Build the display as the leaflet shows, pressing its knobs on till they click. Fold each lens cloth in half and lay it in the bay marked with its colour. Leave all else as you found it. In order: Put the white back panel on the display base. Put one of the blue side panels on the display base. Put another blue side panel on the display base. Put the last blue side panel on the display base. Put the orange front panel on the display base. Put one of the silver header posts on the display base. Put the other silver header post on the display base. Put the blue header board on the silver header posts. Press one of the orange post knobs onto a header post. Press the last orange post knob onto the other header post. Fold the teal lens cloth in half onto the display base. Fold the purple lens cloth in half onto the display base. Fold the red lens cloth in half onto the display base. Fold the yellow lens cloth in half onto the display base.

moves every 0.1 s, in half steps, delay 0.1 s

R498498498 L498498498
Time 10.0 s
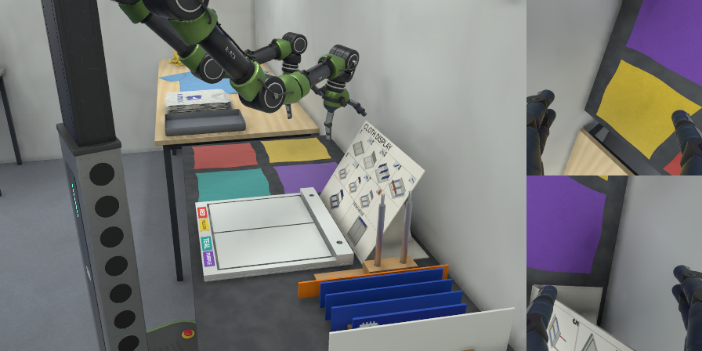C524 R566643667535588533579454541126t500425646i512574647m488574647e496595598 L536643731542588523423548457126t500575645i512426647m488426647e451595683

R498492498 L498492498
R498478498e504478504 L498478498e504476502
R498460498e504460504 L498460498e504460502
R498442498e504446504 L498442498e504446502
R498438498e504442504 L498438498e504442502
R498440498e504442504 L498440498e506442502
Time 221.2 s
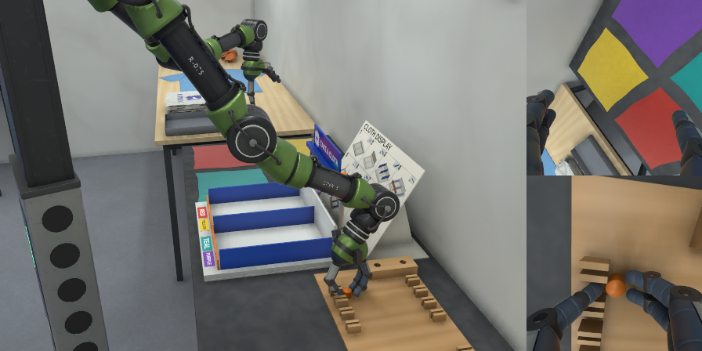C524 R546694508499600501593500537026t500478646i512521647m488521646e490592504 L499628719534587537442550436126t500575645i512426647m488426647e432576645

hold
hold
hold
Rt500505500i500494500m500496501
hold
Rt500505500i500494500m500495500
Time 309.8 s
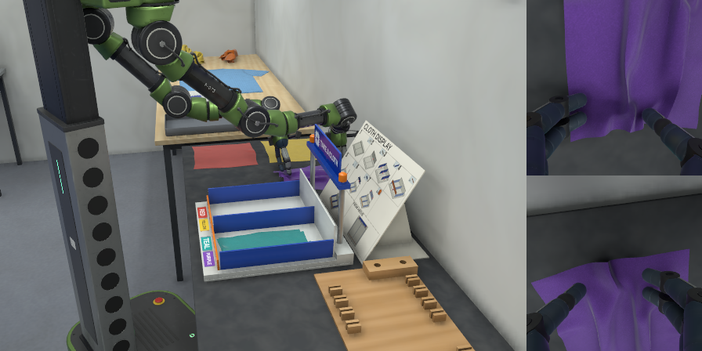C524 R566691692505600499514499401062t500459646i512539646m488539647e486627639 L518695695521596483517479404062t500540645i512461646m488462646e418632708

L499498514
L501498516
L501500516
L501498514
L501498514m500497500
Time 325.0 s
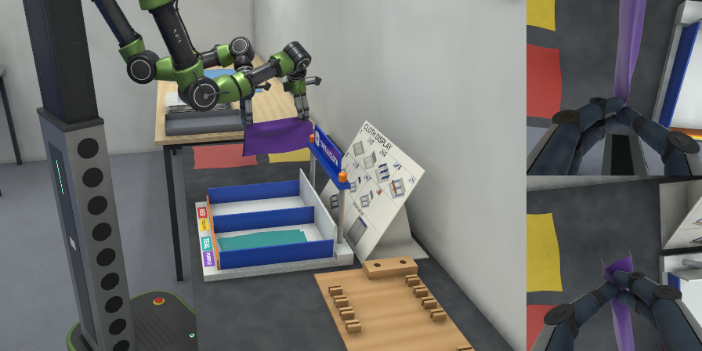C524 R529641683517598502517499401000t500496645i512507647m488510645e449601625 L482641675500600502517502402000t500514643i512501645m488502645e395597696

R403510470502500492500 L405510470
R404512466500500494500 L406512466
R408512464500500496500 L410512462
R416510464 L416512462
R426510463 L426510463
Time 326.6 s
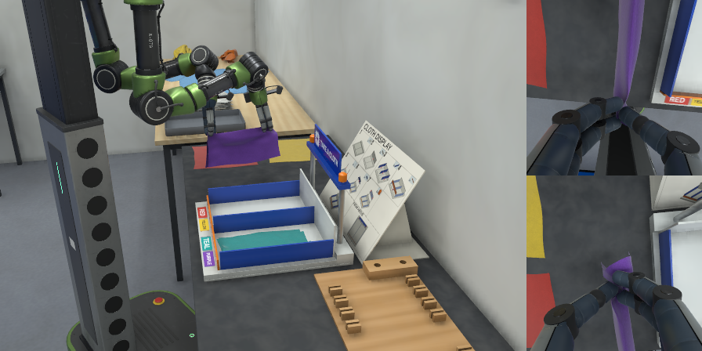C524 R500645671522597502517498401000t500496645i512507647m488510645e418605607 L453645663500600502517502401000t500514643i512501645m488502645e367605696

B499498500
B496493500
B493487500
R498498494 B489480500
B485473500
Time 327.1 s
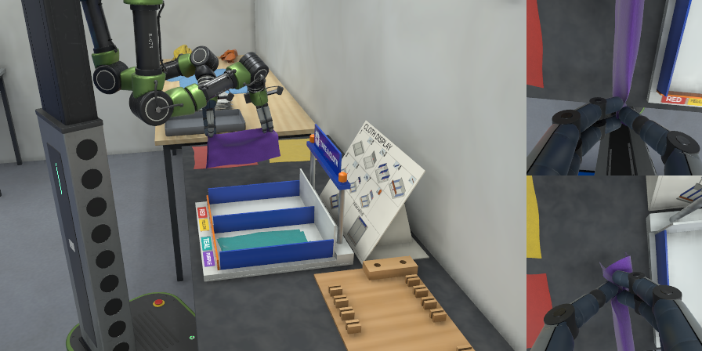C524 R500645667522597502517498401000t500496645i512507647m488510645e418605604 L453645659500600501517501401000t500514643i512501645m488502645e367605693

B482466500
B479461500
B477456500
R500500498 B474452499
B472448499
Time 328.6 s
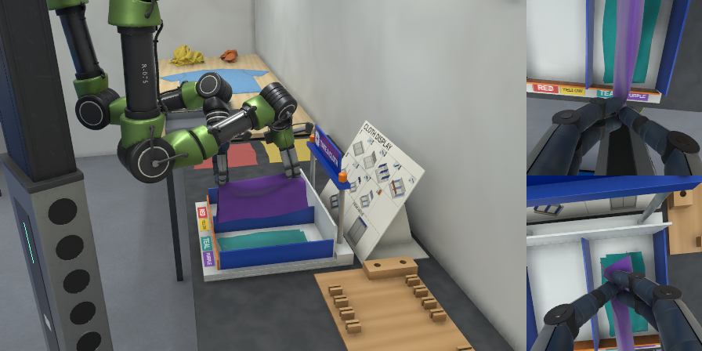C524 R517645569522597502516498401000t500496645i512507647m488510645e434605510 L470645562500600502516502401000t500514643i512501645m488502645e383605599

B473450500
B475454500
B478459500
B481464500
B484470499
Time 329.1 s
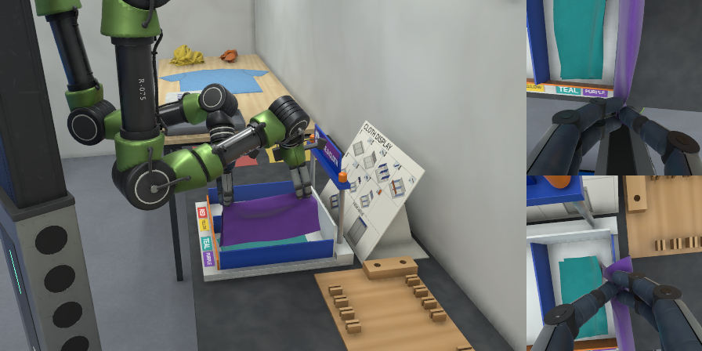C524 R522645541522597502516499401000t500496645i512507647m488510645e439605480 L475645533500600502516502401000t500514643i512501645m488502645e388605569

B487476500
B491483500
B494490500
hold
hold
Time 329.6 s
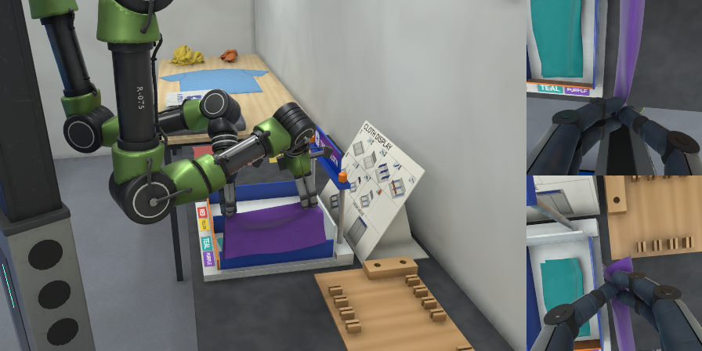C524 R524645529522597502516499401000t500496645i512507647m488510645e441605467 L477645521500600502516502401000t500514643i512501645m488502645e391605556

hold
hold
hold
hold
hold
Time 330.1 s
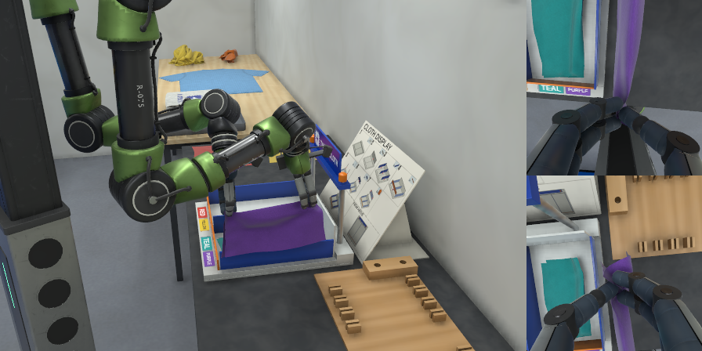C524 R523645530522597502516498401000t500496645i512507647m488510645e441605467 L476645522500600502516502401000t500514643i512501645m488502645e391605556

hold
hold
hold
hold
hold
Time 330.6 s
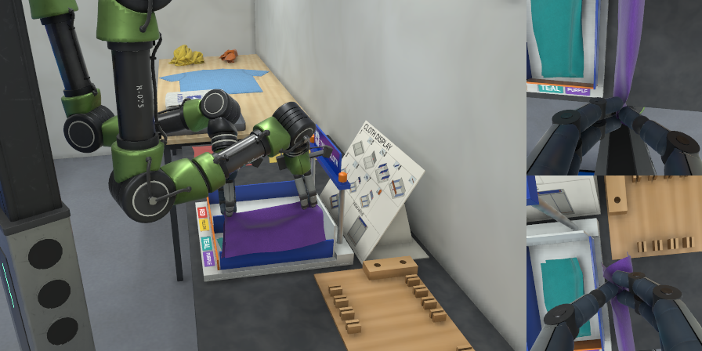C524 R523645530522597502516498401000t500496645i512507647m488510645e441605467 L476645522500600502516502401000t500514643i512501645m488502645e391605556

R502506500 L502506500
R508514502 L508514504
R516526503 L516526507
R522534505 L520536509500498500500
R524542507 L522544511
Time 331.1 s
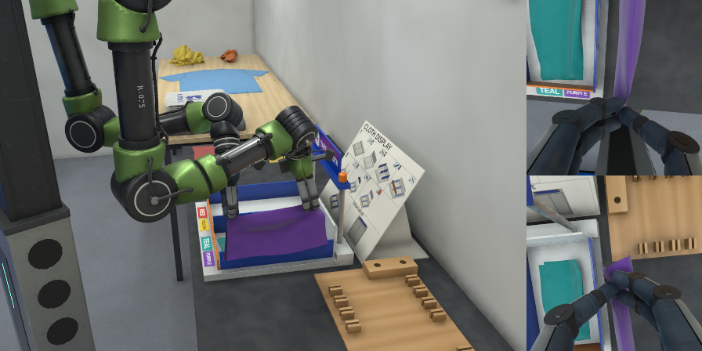C524 R525648530522597502516498401000t500496645i512507647m488510645e442605468 L478648523500600502516502401000t500514643i512501645m488502645e392605556

R520548509 L519548513
R511550514 L511550518
R503548520 L503548522
R495538530 L495540530
R492528538 L490530538
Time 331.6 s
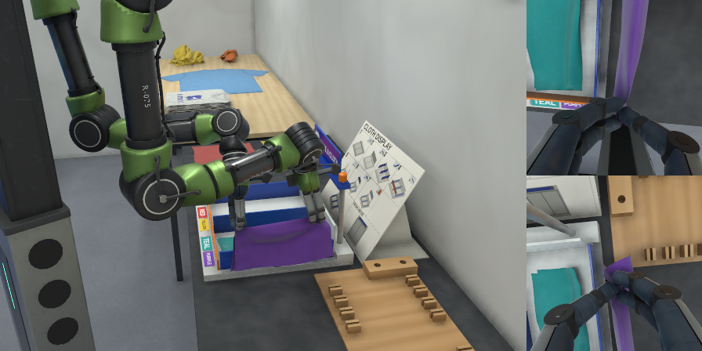C524 R529658533522598502516498401000t500496645i512507647m488510645e445605469 L482658526499600502517502401000t500514643i512501645m488502645e394605556

R488518545 L488518545
R488514547 L488514549
R490510548 L490512548
R490510548 L490512548
R490512546 L490512546
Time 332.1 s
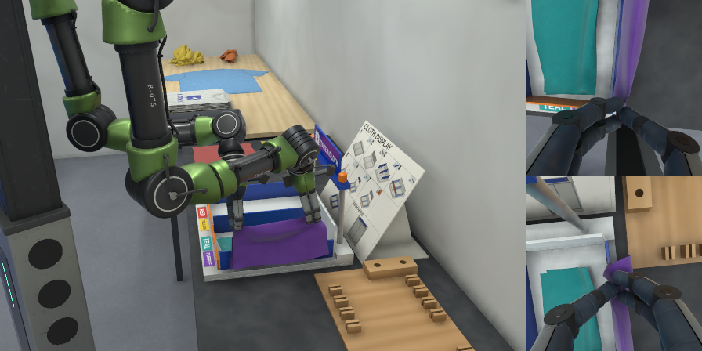C524 R527662542522597502516498401000t500496645i512507647m488510645e448606471 L480662536500600501517501401000t500514643i512501645m488502645e391605558

R488514547 L490514544
R490514542 L490516542
R490516538 L490518538
R491518534 L491518534
R493520532 L491520532
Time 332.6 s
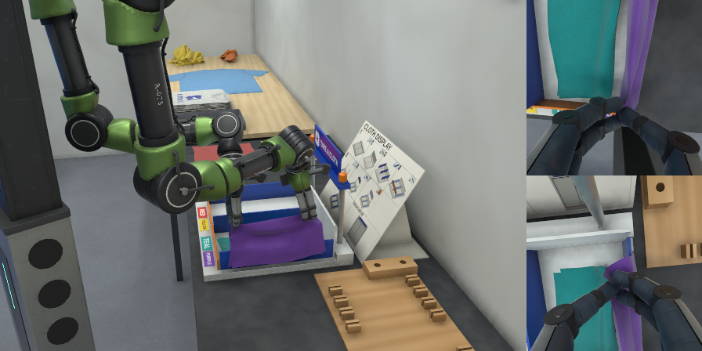C524 R525665552522597502516498401000t500496645i512507647m488510645e452605475 L478666545500600501517501401000t500514643i512501645m488502645e389605559

R493522530 L493522530
R493524528 L493524528
R493524528 L493524528
R493524528 L493524528
R493522526 L493524528
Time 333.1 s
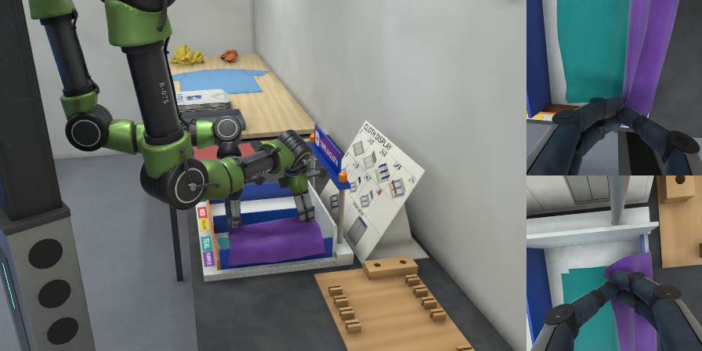C524 R524670558522597502516498401000t500496645i512507647m488510645e455605478 L477670551500600501517502401000t500514643i512501645m488502645e389605559

R493522524 L493522524
R493520524 L493520522
R493520522 L493520522
R495520520 L495520522
R495520520 L495520522
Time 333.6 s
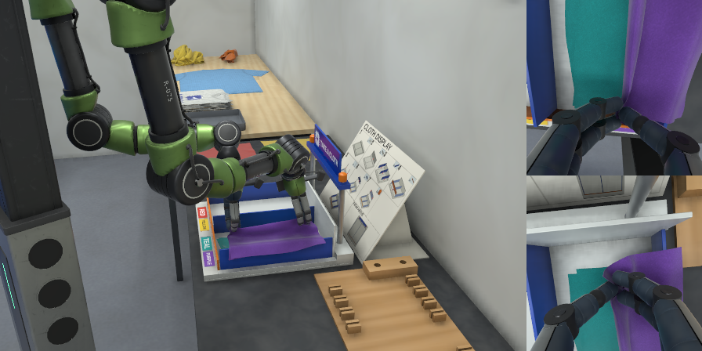C524 R523675563522597502516498401000t500496645i512507647m488510645e457605481 L476675556500600501517502401000t500514643i512501645m488502645e389605560

R495518522 L495520520
R493520520 L495520520
R495518518 L495520520
R495516518 L495518518
R497512514 L495514514
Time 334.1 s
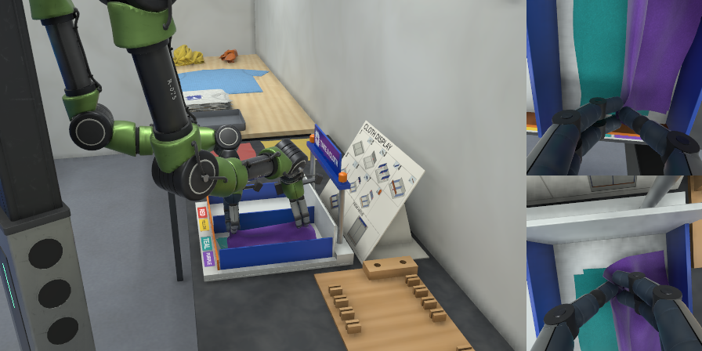C524 R523680568522597502516498401000t500496645i512507647m488510645e459604484 L476680561500600501517502401000t500514643i512501645m488502645e390605560

R496510510 L496510510
R496506506
L498502502
hold
hold
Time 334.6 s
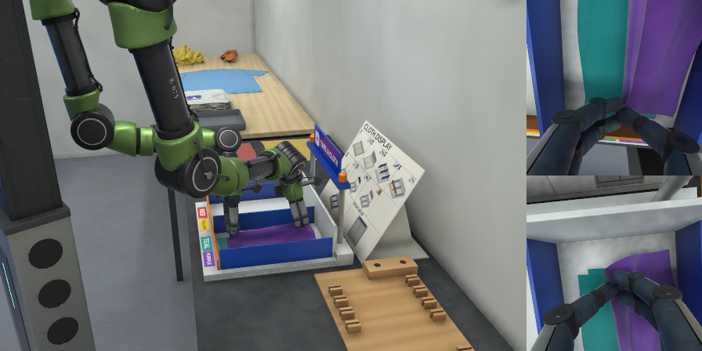C524 R522682570522597502516498401000t500496645i512507647m488510645e460604486 L475682563500600502517502401000t500514643i512501645m488502645e390605561

hold
hold
R500498498
L500500498
hold
hold
L498498498
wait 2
R498502500 L498502500
R498504502500498500500 L496504502
R496508506 L496508506
R494512510 L494512508
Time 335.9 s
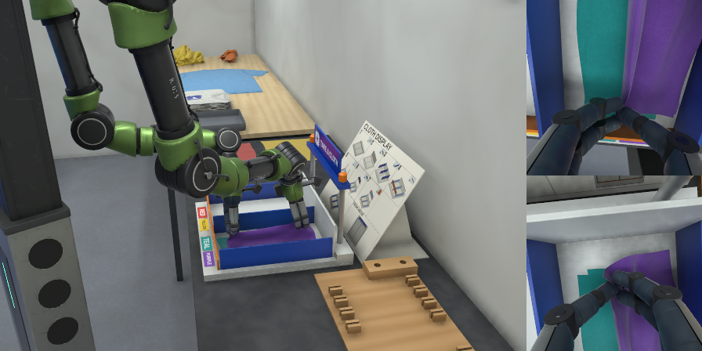C524 R522682570522597502516498401000t500496645i512507647m488510645e460603486 L475682563500600502517502401000t500514643i512501645m488502645e390605561

R495516512 L494516510
R493518512 L494516510
R494516510 L494518510
R494516508 L494516508
R496514508 L496516508
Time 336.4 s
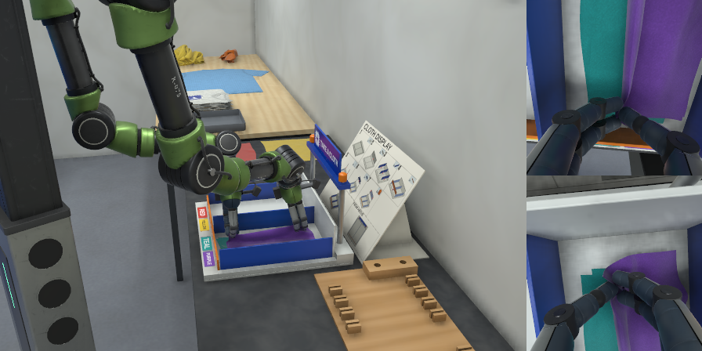C524 R522685572522597502517498401000t500496645i512507647m488510645e462603489 L474685565500600502517502401000t500514643i512501645m488502645e391605561

R496514508 L496514506
R498512506 L498512504
R498510502 L498508502
L498504502
hold
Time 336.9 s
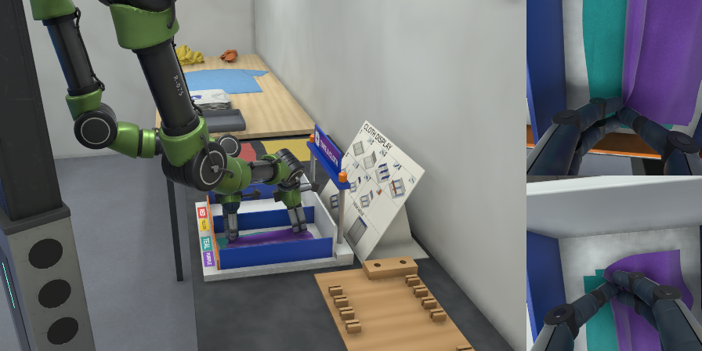C524 R521688574522597502517498401000t500496645i512507647m488510645e463602491 L474688566500600502517502401000t500514643i512501645m488502645e392605561

R498498500 L498500500
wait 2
Rt500510495i500489495m500498499 Lt500493498i500504498m500504498
Rt500499498i500499497m500503500 Lt500499499i500494500m500493500
Rt500487500i500510499m500509502 Lt500505502i500483502m500482502
Rt500483501i500514499m500510502 Lt500508502i500480502m500481501
Rt500483502i500514501m500509502 Li500483502m500482502
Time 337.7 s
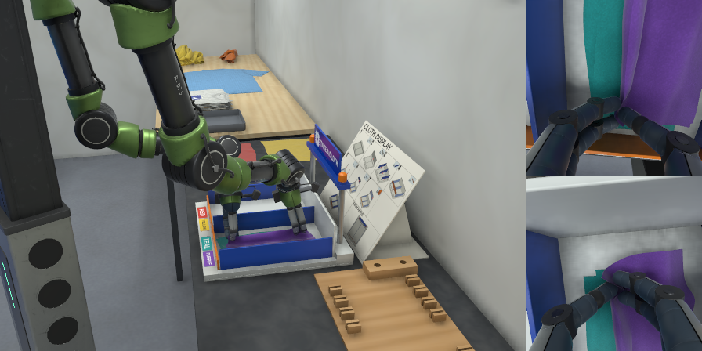C524 R521689574522597502517498401000t500493644i512508646m488512645e463602491 L474689567500600502517502401000t500514643i512496645m488497645e392605562

Rt500491501i500508501m500505501 Lm500490501
Rt500497500
hold
hold
hold
R498486498 L496486498
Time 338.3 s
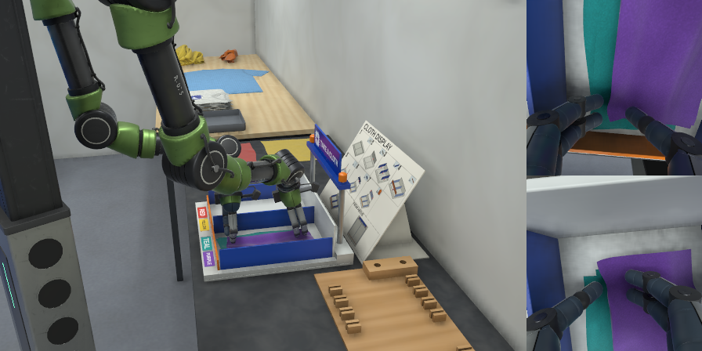C524 R521689574522597502517498401025t500478645i512521647m488521647e463602491 L474689567500600502517502401025t500521645i512479647m488480647e392605562

R496472496 L496472496500498500500
R494464490 L494462494
R491462484 L494460494
R489470468 L494460490
R488480454 L491460484
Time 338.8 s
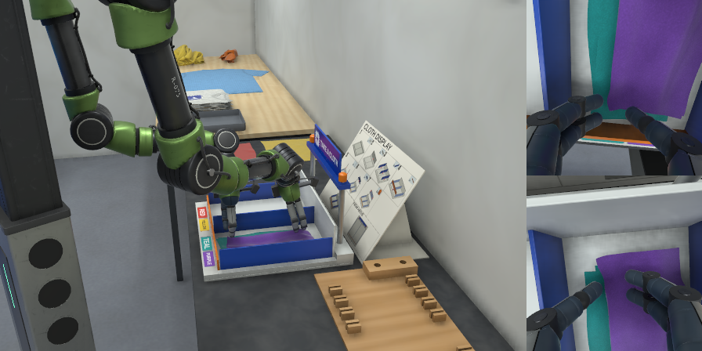C524 R520683572522597502517498401025t500478645i512521647m488521647e461603488 L473683566500600502518502402025t500521645i512479647m488480647e390605561

R487490440 L491454472
R487494432 L488448462
R489496430 L486444455
R487496432 L486444451
R492498448 L486444449
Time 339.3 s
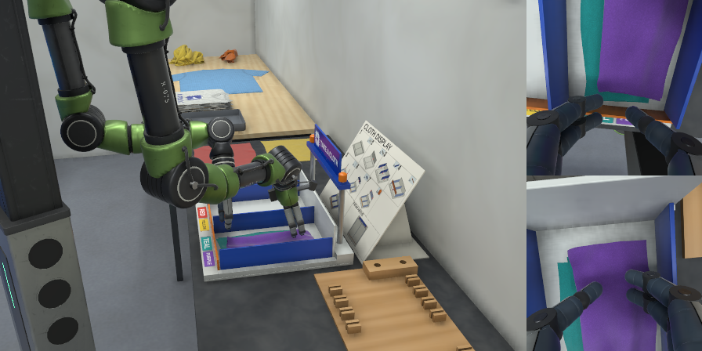C524 R518681560522597502517499401025t500478645i512521647m488521647e454605479 L471673560500600502518502402025t500521645i512479647m488480647e385605559

R495498468 L486444449
R497500482 L486442449
R500498490 L486446453
R500500492 L489462466
R500500492
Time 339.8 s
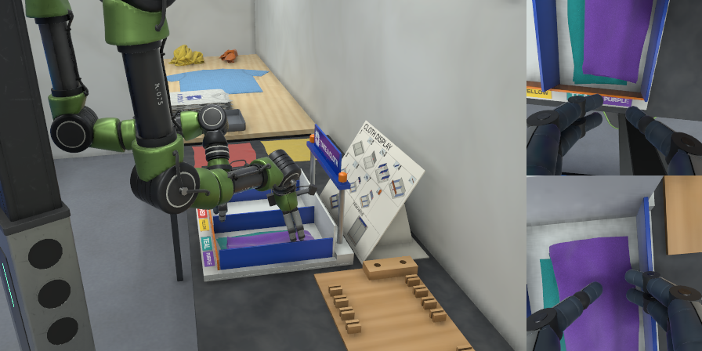C524 R518681554522597502517498401025t500478645i512521647m488521647e451605474 L469661549500600502518502402025t500521645i512479647m488480647e380606558

R500500492
R500498494
L498498498
R498498496
hold
hold
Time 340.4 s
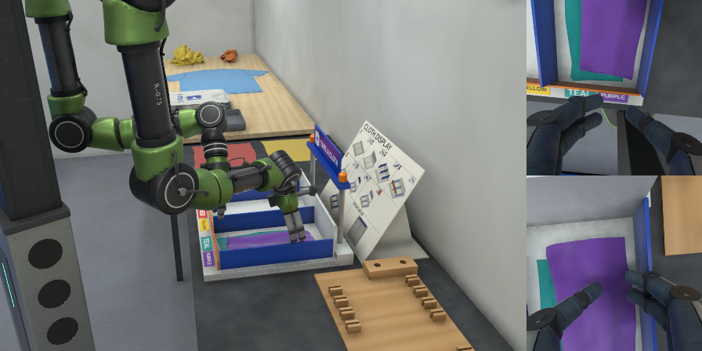C524 R518681553522597502517498401025t500478645i512521647m488521647e450605474 L468660548500600502518502402025t500521645i512479647m488480647e379606558

hold
R498500502
R498500504
R498500506
R496498506500502498500
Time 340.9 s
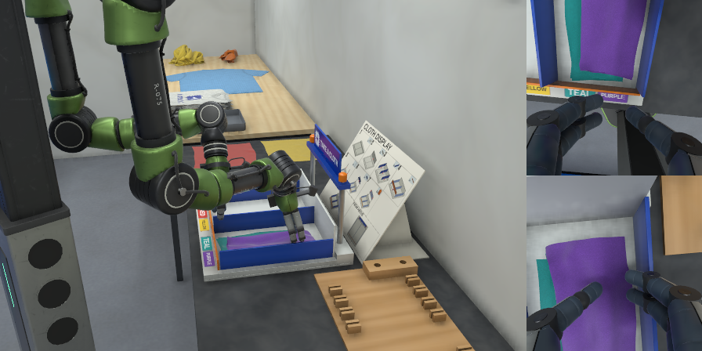C524 R518681553522597502517498401025t500478645i512521647m488521647e450605474 L468660548500600502518502402025t500521645i512479647m488480647e379606558

R496494510
R495488512
R497474514500500500500
R497460512
R496438510
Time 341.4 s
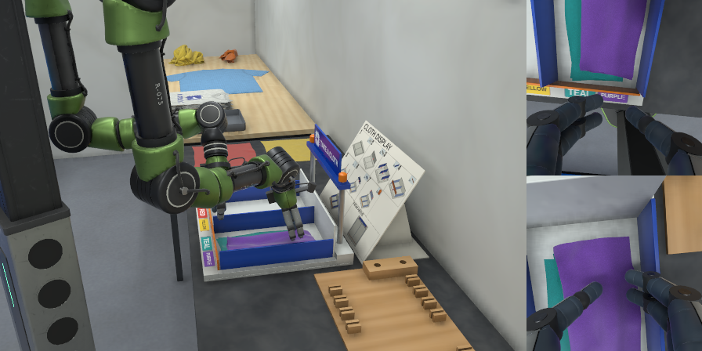C524 R517679555523597502516498401025t500478645i512521647m488521647e451605474 L468660548500600502518502402025t500521645i512479647m488480647e379606558

R496420508
R496408508
R496408508
R496434506
R498464502
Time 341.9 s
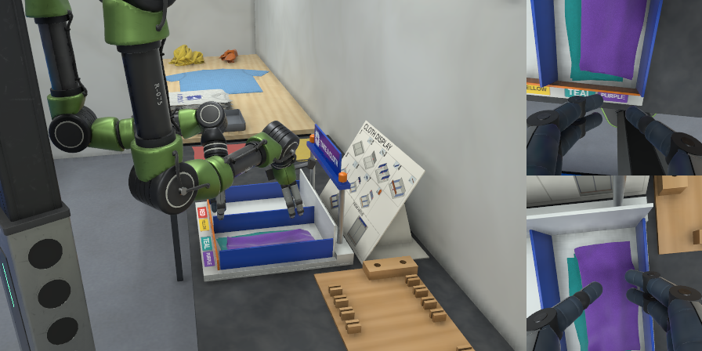C524 R517662557523597502516498401025t500478645i512521647m488521647e450605474 L468660548500600502518502402025t500521645i512479647m488480647e379606558

hold
hold
hold
hold
B502503500
B504508500
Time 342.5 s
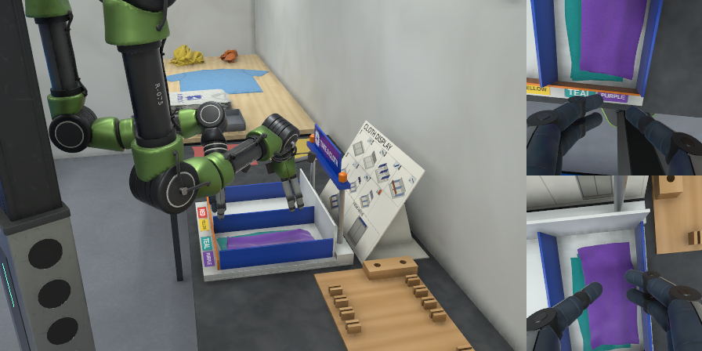C524 R517660558523597502516498401025t500478645i512521647m488521647e450605474 L468660548500600502518502402025t500521645i512479647m488480647e379606558

B507514500
B511519500
B514525500
B517530500
B519535500
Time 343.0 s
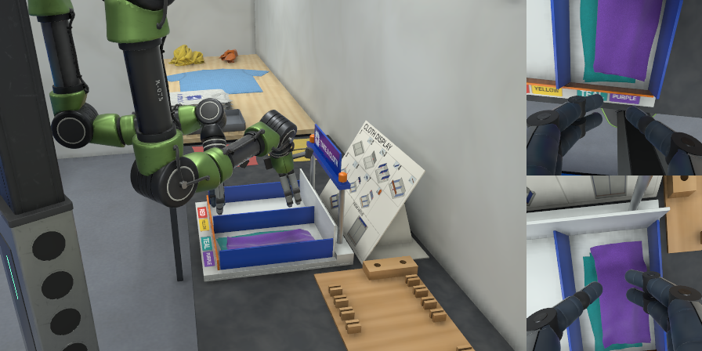C524 R515660567523597502516498401025t500478645i512521647m488521647e449605483 L467659557500600502518502402025t500521645i512479647m488480647e378606568

B522540501
B524544501
B526548500
B528551500
B530554500
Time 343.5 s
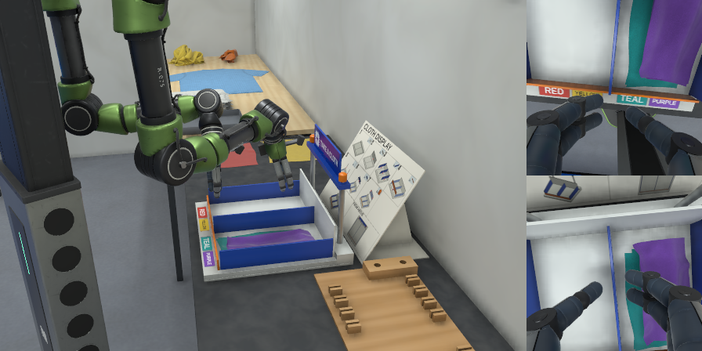C524 R511660592523597502517498401025t500478645i512521647m488521647e445605509 L463660582499600502518502402025t500521645i512479647m488480647e374606593

B532557501
B533560501
B534562500
B535563500
B535564501
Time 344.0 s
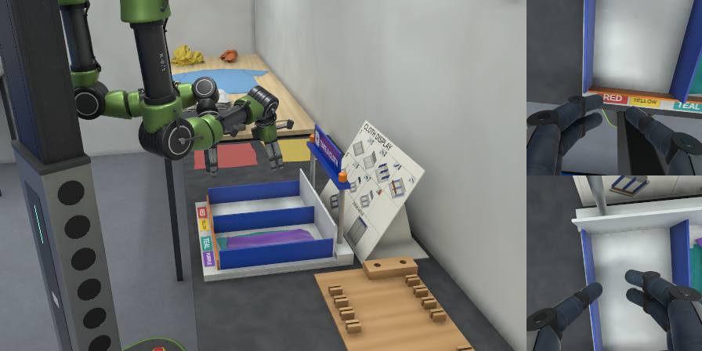C524 R506660628523597502517498401025t500478645i512521647m488521647e439605545 L457660618499600502518502402025t500521645i512479647m488480647e368606629

B535564501
B535563500
B534562500
B533562500
B533560501
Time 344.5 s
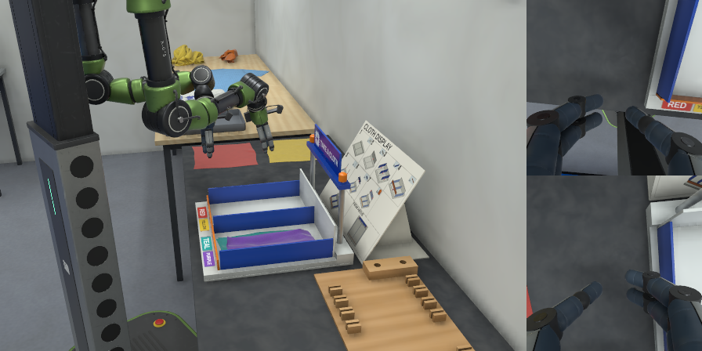C524 R499660668523597502517498401025t500478645i512521647m488521647e433605584 L451660658500600501518502402025t500521645i512479647m488480647e362606668

B532557501
B530554500
B528552500
B526548500
B524544501
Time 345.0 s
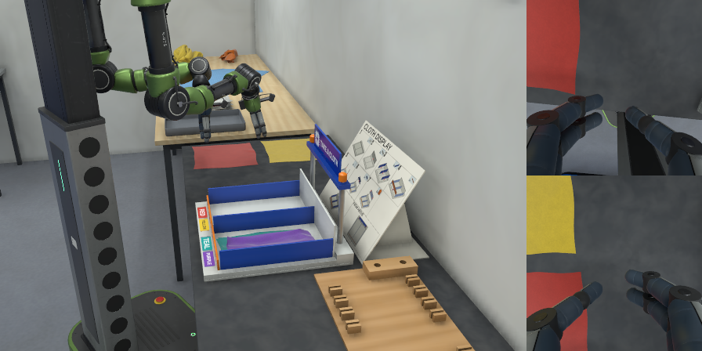C524 R493660703523597502517498401025t500478645i512521647m488521647e427605619 L445660693500600501518501402025t500521645i512479647m488480647e356606703

B522539501
B520535500
B517530500
B513525500
B510519500
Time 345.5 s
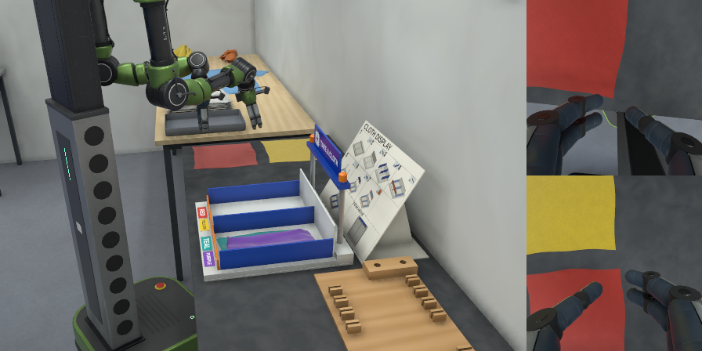C524 R489660727523597502517498401025t500478645i512521647m488521647e423605642 L441660717500600501518501402025t500521645i512479647m488480647e352606726

B507513500
B505508500
hold
hold
hold
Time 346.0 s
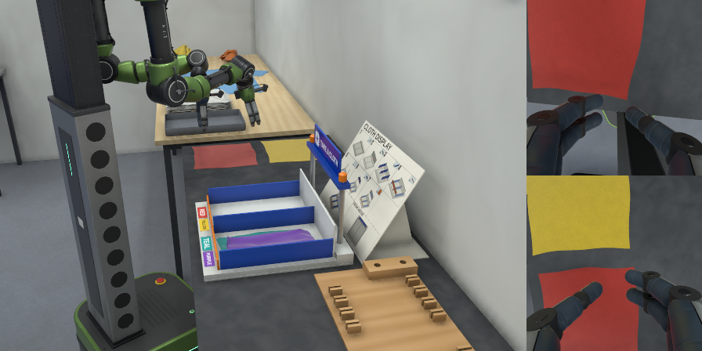C524 R488660734523597502517498401025t500478645i512521647m488521647e422605650 L440660724500600501518501402025t500521645i512479647m488480647e351606734

hold
hold
hold
R494510508500500502500t500494500i500506500m500506500 L494510510t500506500i500495500m500494500
R493524516498500506500t500489500i500511500m500511500 L489524520t500512500i500489500m500489500
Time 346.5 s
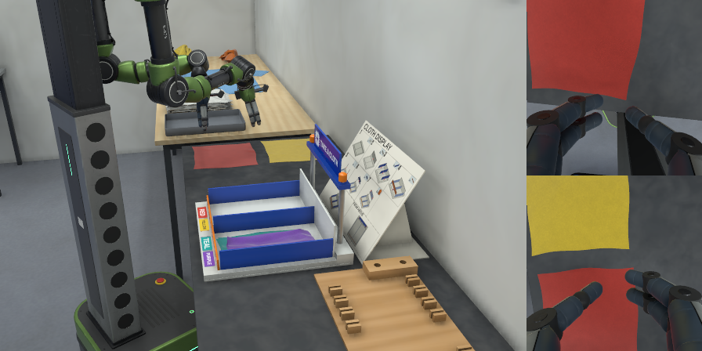C524 R488660734523597502517498401025t500478645i512521647m488521647e422605650 L440660724500600502518502402025t500521645i512479647m488480647e351606733

R487542529498502510500 L483542533500502500500
R486554541499502514500 L478558545t500507500
R480568551499502518500 L472570557500504500500
R478578557497502520500 L469580565500504500500
R479582559497504522500 L467584569500504500500
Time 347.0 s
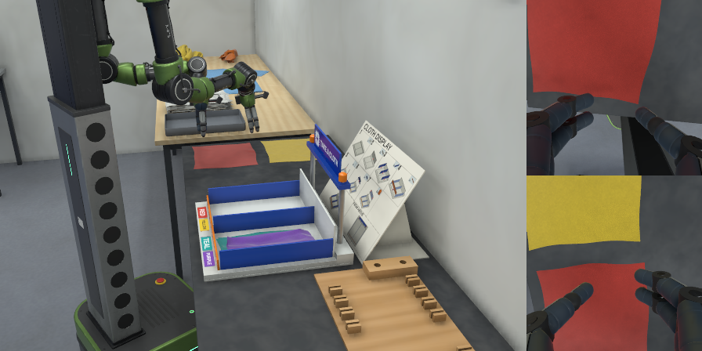C524 R486669740515599501516498401046t500467645i512531647m488531647e427605655 L437669731499600501517501402047t500533645i512469647m488469647e349606733

R478582557497504522500 L469584567500504498500
R482576545499502518500 L474578553
R487568529 L481570535
R493562514500500506500 L489562518502502500500
R496554504 L494556506
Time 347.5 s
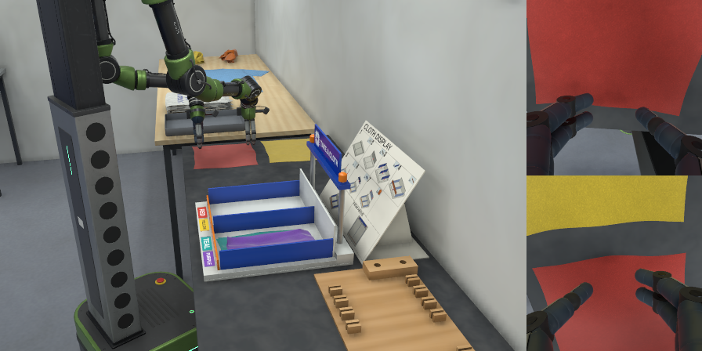C524 R482686751501600498515498401047t500467645i512531647m488531647e435602668 L431686743500600500515500401047t500533645i512468647m488469647e350606733

R498544500 L498544502
R498532498 L498532500
R498522500 L498522498
R500514500 L498514498
hold
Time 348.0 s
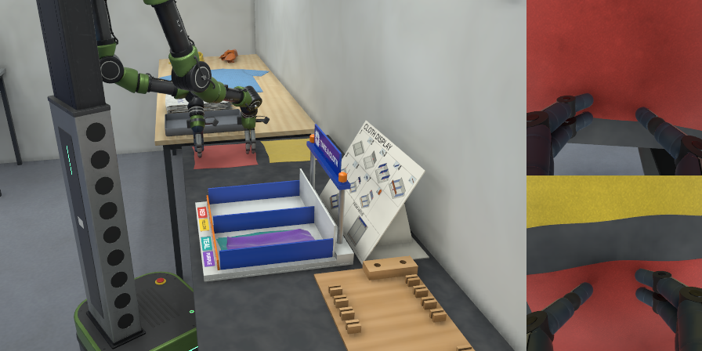C524 R482695751500600498515498401047t500467645i512531647m488531647e439600672 L431695744500600501514501401047t500533645i512468647m488469647e353606734

R498502498
hold
hold
R498502496 L500502498
R500504496502502500500 L500504498
R500506496 L500506498
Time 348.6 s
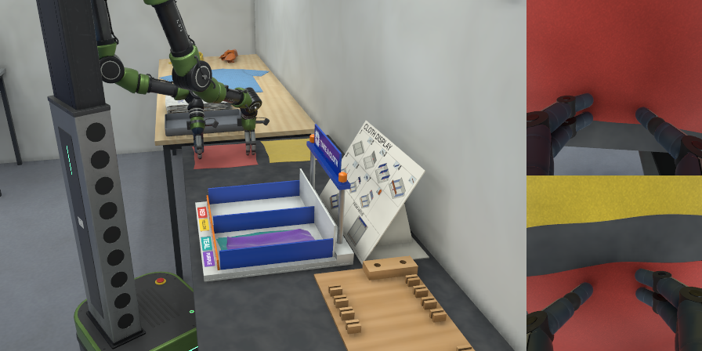C524 R482696751500600498515498401047t500467645i512531647m488531647e439600673 L431696744500600501514501401047t500533645i512468647m488469647e354606734

R500504496 L500506498
R498504498 L500506500
R498504498
L498502500
hold
